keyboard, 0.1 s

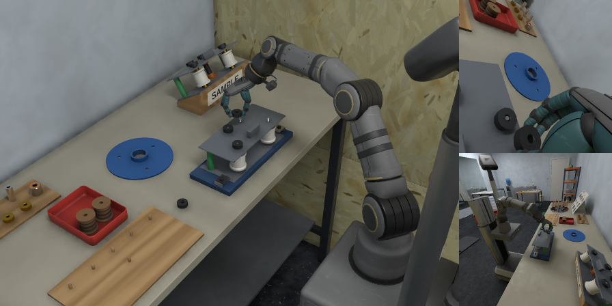R 4 866 1321, 1 100 -1, -100 1 5, 23, tips 12 21 104, 21 57 105, 5 56 105. Base. Camera 1012, -1 61 79, 100 2 0

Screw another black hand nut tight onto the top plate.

> d1 f1 w1 x15
